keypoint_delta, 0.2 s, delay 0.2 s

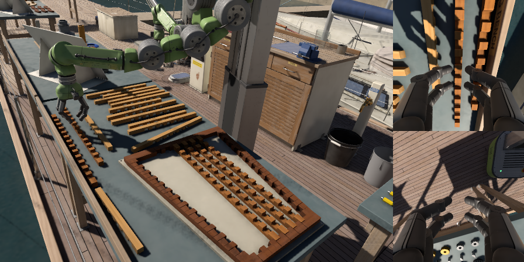R -207 548 1836, 0 100 0, 28 0 -96, 23, tips 18 -19 146, 18 19 146, -18 19 146, -18 -19 146. L -447 576 983, 1 100 0, -81 0 -59, 23, tips 18 19 147, 18 -20 146, -18 -19 147, -18 19 147. Base. Camera 633, 4 52 85, 100 -7 0

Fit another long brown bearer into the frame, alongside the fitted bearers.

R500500500502499495499499503t500500501i500500500m500500500r500500500 L516533480504499502496499497t500499500i500500500m500501500r500499500 B500500500
